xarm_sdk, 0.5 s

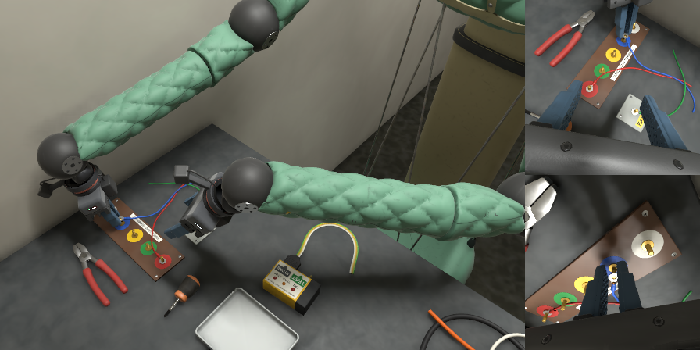R 963 -237 812, -19 9 -98, -31 -95 -3, 12. L 871 -67 917, 37 -58 -72, -85 -52 -2, 70. Camera 1057 433 1585, -42 -54 -73, -79 61 0
right.set_servo_cartesian([963.1, -237.0, 812.3, -178.2, 12.1, -17.5])
right.set_gripper_position(96)
left.set_servo_cartesian([870.8, -67.0, 917.1, -178.8, -43.7, -59.5])
left.set_gripper_position(540)

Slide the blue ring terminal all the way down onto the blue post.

right.set_servo_cartesian([963.5, -236.9, 807.3, -178.4, 11.7, -17.8])
right.set_gripper_position(0)
left.set_servo_cartesian([870.9, -67.2, 917.0, -178.8, -43.7, -59.4])
